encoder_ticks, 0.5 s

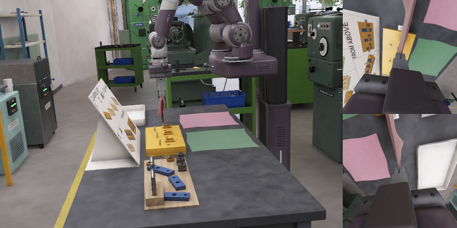R joints -31 30 20 99 0 31 -61, 398 14 191, 0 0 -100, 100 4 0, 2. L joints 4 24 21 113 0 22 -92, 395 215 190, 0 0 -100, -100 -3 0, 2. Torso joints 816. Base. Camera 398 1864 506, -2 -97 -24, -100 4 -6
1698,2393,2281,3169,2049,2398,1350,2,2096,2323,2283,3336,2047,2299,1000,2,816,0,0,2048

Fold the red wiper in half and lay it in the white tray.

1698,2394,2281,3169,2048,2398,1349,0,2095,2324,2283,3335,2045,2299,1002,0,816,0,0,2048
